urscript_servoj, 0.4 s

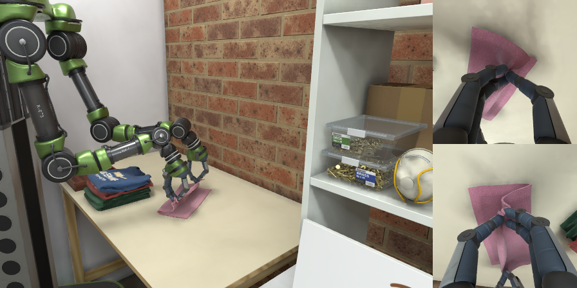R joints -19 1 102 -26 -78 -134, 499 -118 61, -6 3 -100, -89 46 7, 0, tips 0 -10 145, 12 7 146, -12 8 147. L joints -22 16 83 -11 -65 -163, 592 42 65, -6 3 -100, 99 -10 -6, 0, tips 0 10 143, 12 -4 145, -12 0 146. Torso joints 678. Base. Camera 474 -1260 587, 15 95 -27, 99 -16 0
servoj([-0.3354, 0.0231, 1.7831, -0.4535, -1.3585, -2.3334]) # right
rq_move(254) # right
set_thumb([0.000, -0.010, 0.145]) # right
set_index([0.012, 0.007, 0.146]) # right
set_middle([-0.012, 0.008, 0.147]) # right
servoj([-0.3760, 0.2879, 1.4563, -0.2000, -1.1357, -2.8457]) # left
rq_move(255) # left
set_thumb([0.000, 0.010, 0.143]) # left
set_index([0.012, -0.004, 0.145]) # left
set_middle([-0.012, 0.000, 0.146]) # left
set_torso([0.678])
set_base([0.000, 0.000, 0.0000])

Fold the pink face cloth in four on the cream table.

servoj([-0.3138, 0.0384, 1.7042, -0.4620, -1.2803, -2.3208]) # right
rq_move(255) # right
set_thumb([0.000, 0.021, 0.125]) # right
set_index([0.012, -0.017, 0.133]) # right
set_middle([-0.012, -0.018, 0.132]) # right
servoj([-0.3763, 0.3270, 1.3309, -0.1952, -1.0359, -2.8465]) # left
set_thumb([0.000, -0.017, 0.127]) # left
set_index([0.012, 0.017, 0.133]) # left
set_middle([-0.012, 0.022, 0.131]) # left
set_base([0.000, 0.000, -0.0003])
